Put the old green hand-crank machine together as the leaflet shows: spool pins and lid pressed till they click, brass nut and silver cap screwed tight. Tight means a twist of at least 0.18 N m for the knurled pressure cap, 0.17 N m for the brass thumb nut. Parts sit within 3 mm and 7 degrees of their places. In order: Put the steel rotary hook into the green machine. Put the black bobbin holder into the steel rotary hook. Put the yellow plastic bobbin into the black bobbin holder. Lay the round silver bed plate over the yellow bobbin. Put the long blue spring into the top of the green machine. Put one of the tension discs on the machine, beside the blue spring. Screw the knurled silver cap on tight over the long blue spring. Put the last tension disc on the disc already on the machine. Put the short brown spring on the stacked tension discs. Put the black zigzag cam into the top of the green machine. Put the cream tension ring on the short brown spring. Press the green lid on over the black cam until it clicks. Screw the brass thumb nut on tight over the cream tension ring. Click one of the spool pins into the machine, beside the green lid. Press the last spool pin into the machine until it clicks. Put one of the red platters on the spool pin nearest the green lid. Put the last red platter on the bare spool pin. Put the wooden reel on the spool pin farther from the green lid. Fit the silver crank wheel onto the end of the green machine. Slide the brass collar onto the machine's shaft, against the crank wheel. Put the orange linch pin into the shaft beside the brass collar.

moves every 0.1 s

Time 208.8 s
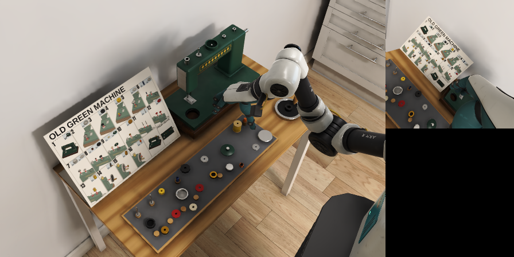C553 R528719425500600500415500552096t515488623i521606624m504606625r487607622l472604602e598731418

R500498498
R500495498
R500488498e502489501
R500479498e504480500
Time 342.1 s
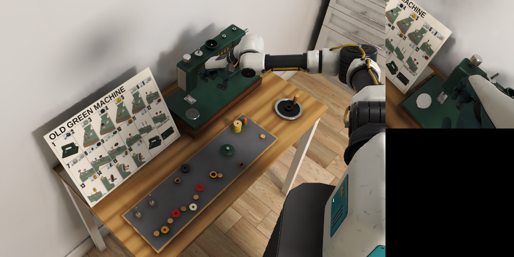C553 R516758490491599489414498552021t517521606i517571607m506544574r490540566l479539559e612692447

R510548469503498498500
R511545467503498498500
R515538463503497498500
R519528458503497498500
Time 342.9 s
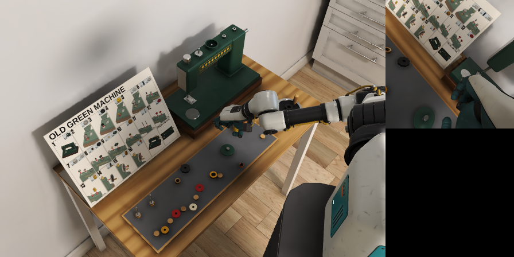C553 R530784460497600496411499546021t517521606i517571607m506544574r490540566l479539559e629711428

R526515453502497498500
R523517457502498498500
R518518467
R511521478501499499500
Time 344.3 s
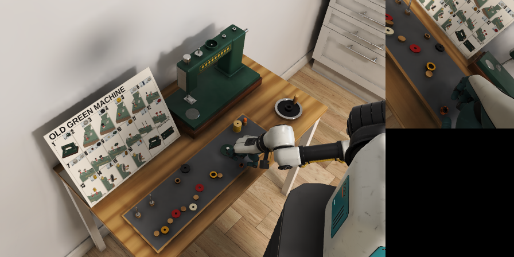C553 R542798438500600500410500543021t517521606i517571607m506544574r490540566l479539559e637723406

hold
hold
R499502499t500504500i500497500
R499506499t500505500i500495500
R499510499
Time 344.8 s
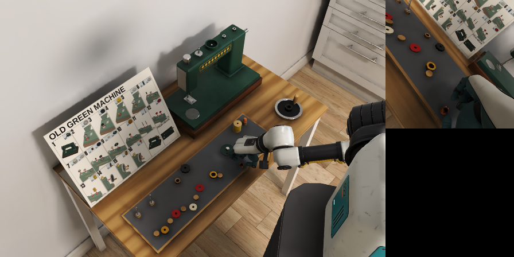C553 R542799438500600500410500543017t517524606i517569607m506544574r490540566l479539559e636724405

R499512499t500503500
R499510499
R499506499t500499499i500498499
R500503499t501506497i502491496m500500498r500500498l500500498
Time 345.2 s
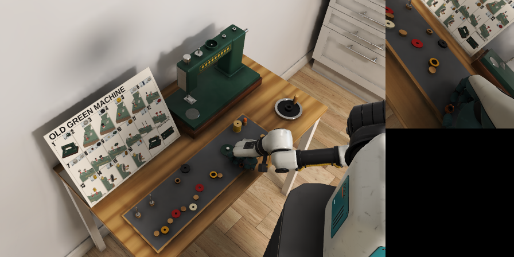C553 R542804438500600500409500543013t517527606i517566607m506544574r490540566l479539559e635726402

Rt500501499i500497499m500499500r500500499l500499500
Rt501508498i501493498m500500498r500500498l500500499
Rt500498502i499505503m500500501r500500501l500500501
hold
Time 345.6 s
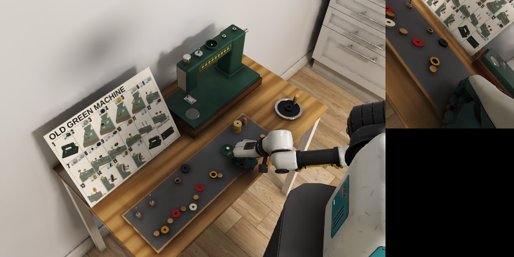C553 R542804438500600500410500543005t517532604i518560605m506544572r490540565l479539558e634727402

Rt500495502i499506502m500500502
Rt500503501i500496501
R499499500
R499500500i501495500
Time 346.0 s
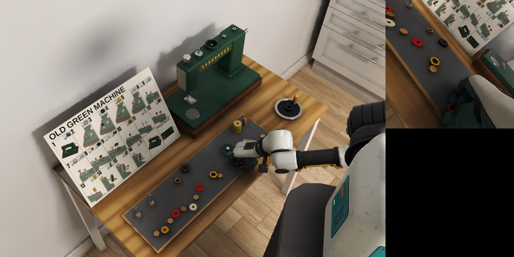C553 R542804438500600500410500543007t517531607i518562608m506544574r490540566l479539559e634726402

Rt500503499i501494499
Ri501494499
Rt500499499i500499499
Rt500502498i500498498m500500498r500500498l500500499
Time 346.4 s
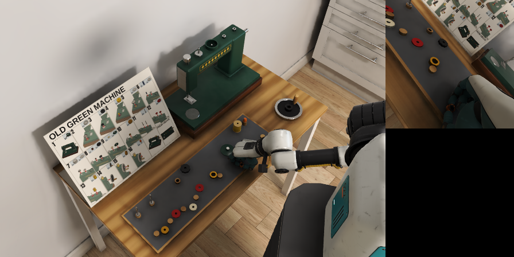C553 R542804438500600500410500543004t517532607i518559608m506544574r490540566l479539559e634727402

Rt501503498i501497498m500500497r500500497l501500497
Rt501504498i501496498m500500497r500500497
Rt500503499i501495498m500500497r500500497l501501497
R499498500m500500497r500500497
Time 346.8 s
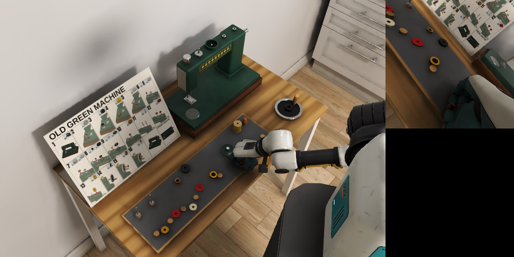C553 R542804438500600500410500543003t518533606i519559608m507544571r490540562l479539556e634727402

R499495500m500500497r500500497l500500498
R498490500m500500497r500500497l500500498
R497484503
R494479508m500500497r500501498l500501498
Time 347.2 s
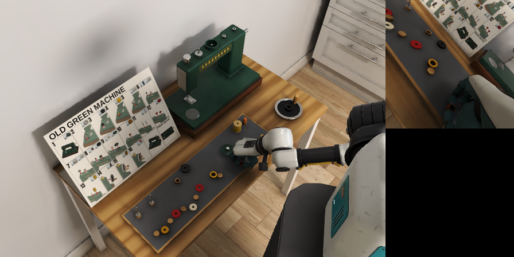C553 R542801439500600500410500543003t518533606i519559608m507544567r490540559l479540553e635725404

R487477520500501500500
R480479532
R474481542500502500500m500501498r499501499l500501499
R472483546500502500500
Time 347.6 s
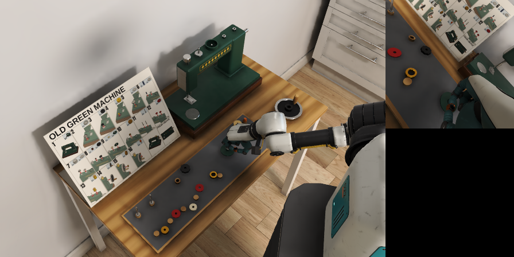C553 R536793450500600500410500544003t518533606i519559608m507544564r490541558l478541552e631720417

R470483549500503500500
R471483549r500501499
R472479547501502500500
R475475545501503500500
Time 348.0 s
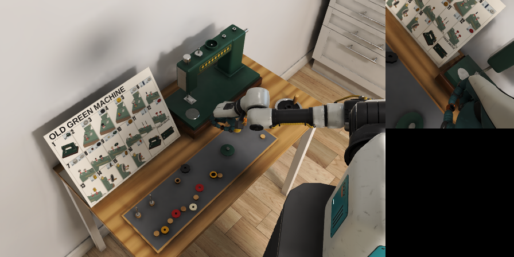C553 R524787470500600500412500547004t518533606i519559608m507545563r490542557l478542551e617718427

R480467538
R485459532501502500500
R489451526501503500500
R492447523
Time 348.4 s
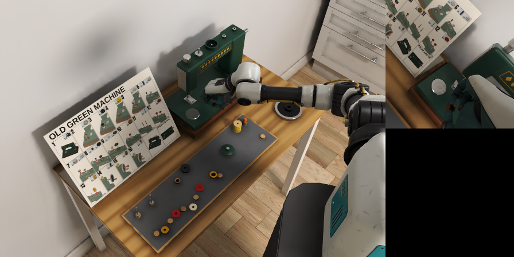C553 R518772485500600500413500550004t518533606i519559608m507545563r490542556l478542551e611711437

R493443522500502500500
R493443523500502500500
R493444523500503500500
R492444523500503500500
